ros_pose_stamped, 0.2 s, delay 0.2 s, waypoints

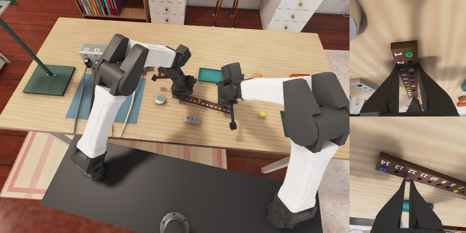R 461 -102 30, 48 12 -87, -25 97 0, 8. L 478 84 15, -5 -49 -87, 99 -11 1, 29. Camera 15 14 726, 44 10 -89, 22 -97 0
right_pose: {position: {x: 0.4614, y: -0.1022, z: 0.0298}, orientation: {x: -0.125, y: 0.959, z: 0.030, w: 0.252}}
right_gripper: {position: 0.0078}
left_pose: {position: {x: 0.4776, y: 0.0840, z: 0.0151}, orientation: {x: 0.719, y: 0.646, z: -0.188, w: 0.173}}
left_gripper: {position: 0.0290}

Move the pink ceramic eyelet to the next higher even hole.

right_pose: {position: {x: 0.4614, y: -0.1022, z: 0.0238}, orientation: {x: -0.127, y: 0.960, z: 0.030, w: 0.246}}
right_gripper: {position: 0.0206}
left_pose: {position: {x: 0.4777, y: 0.0842, z: 0.0152}, orientation: {x: 0.721, y: 0.643, z: -0.194, w: 0.172}}
left_gripper: {position: 0.0197}
